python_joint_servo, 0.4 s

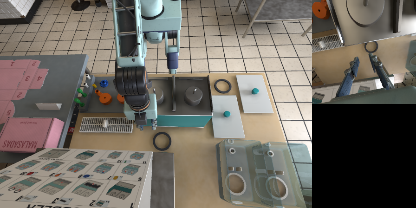R joints 2 46 5 73 -4 55 -1, 665 10 208, 10 0 -99, -7 100 -1, 38. Torso joints 348. Base. Camera 829 93 780, -41 -8 -91, -3 100 -7
arm.servo_j([0.035, 0.806, 0.087, 1.277, -0.077, 0.956, -0.009])
arm.gripper.move(0.038)
torso.move(0.348)
base.move(0.000, 0.000, 0.000)

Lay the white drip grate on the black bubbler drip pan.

arm.servo_j([0.055, 0.838, 0.083, 1.252, -0.054, 0.932, 0.011])
